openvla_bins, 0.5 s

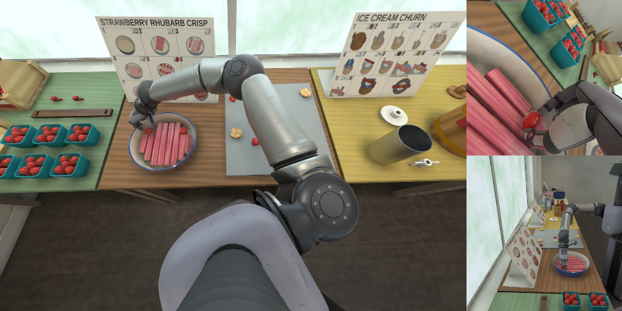R -340 -104 616, 0 38 93, -100 1 0, 13, tips 14 21 105, 13 57 105, 6 37 57, -8 35 50. Base. Head -26 67. Camera 579, 0 -39 -92

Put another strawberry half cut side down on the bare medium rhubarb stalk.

128 131 135 129 128 128 0 128 128 128 128 128 128 128 128 128 128 128 128 128 128 128 128 128
